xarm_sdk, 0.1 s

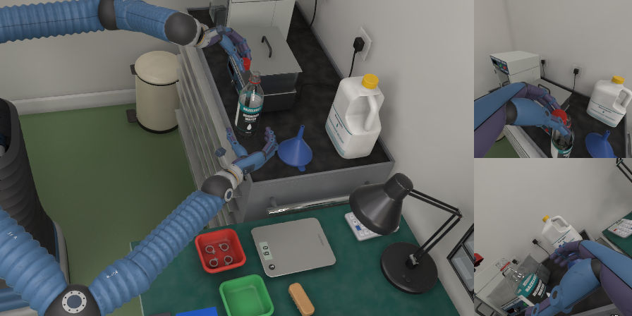R 880 -214 971, 22 97 0, 97 -22 0, 100, tips 15 -16 141, 23 99 143, 6 99 142, -10 100 137. L 882 -82 1121, 61 -36 -71, -53 -85 -3, 36, tips 15 -18 145, 23 -69 143, 6 -69 143, -10 -63 138. Camera 411 -1234 2100, 27 61 -74, 95 -28 12
right.set_servo_cartesian([879.9, -214.2, 971.0, 89.2, -89.9, 167.8])
right.set_gripper_position(735)
right.move_thumb(15.1, -16.2, 141.1)
right.move_index(23.4, 99.1, 142.5)
right.move_middle(6.0, 99.4, 142.1)
right.move_ring(-10.5, 100.0, 137.4)
left.set_servo_cartesian([882.5, -82.0, 1121.3, -177.6, -44.6, -33.9])
left.set_gripper_position(265)
left.move_thumb(15.0, -17.6, 144.6)
left.move_index(23.1, -68.7, 142.6)
left.move_middle(5.5, -69.1, 142.8)
left.move_ring(-10.3, -62.6, 137.7)

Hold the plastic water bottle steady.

right.set_servo_cartesian([886.6, -196.7, 963.9, 93.7, -89.9, 163.2])
right.set_gripper_position(734)
right.move_thumb(15.2, -15.8, 141.8)
right.move_index(23.4, 99.3, 142.5)
right.move_middle(6.0, 99.6, 142.1)
right.move_ring(-10.5, 100.2, 137.4)
left.set_servo_cartesian([901.6, -94.3, 1116.3, -177.5, -44.8, -34.1])
left.set_gripper_position(156)
left.move_thumb(15.3, -21.4, 144.8)
left.move_index(22.4, -65.4, 141.2)
left.move_middle(5.5, -66.3, 141.4)
